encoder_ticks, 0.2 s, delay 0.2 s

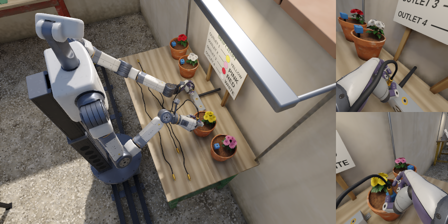R joints 0 15 -13 111 -32 -60 106, 581 -276 155, 74 17 -65, 36 -91 18, 19, tips 22 21 108, 18 68 108, 6 43 69, -10 40 61, -21 38 56. L joints 38 0 -60 57 -30 -57 149, 702 -18 66, 67 -44 -60, -55 -84 0, 15, tips 17 -26 107, 17 -69 108, 7 -43 73, -10 -41 65, -21 -39 59. Torso joints 825. Base. Camera 165 -751 1285, 21 46 -86, 91 -41 0
2051,2222,1901,3310,1678,1363,3250,19,22,21,108,18,68,108,6,43,69,-10,40,61,-21,38,56,2479,2047,1366,2694,1710,1403,3747,15,17,-26,107,17,-69,108,7,-43,73,-10,-41,65,-21,-39,59,825,0,0,2048

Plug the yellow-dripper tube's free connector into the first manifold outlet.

1973,2276,1921,3451,1722,1294,3200,15,18,25,106,17,69,107,6,43,73,-10,40,65,-21,38,57,2433,2173,1347,2951,1771,1285,3645,16,17,-26,107,17,-68,108,7,-43,73,-10,-40,66,-21,-39,59,826,0,0,2048
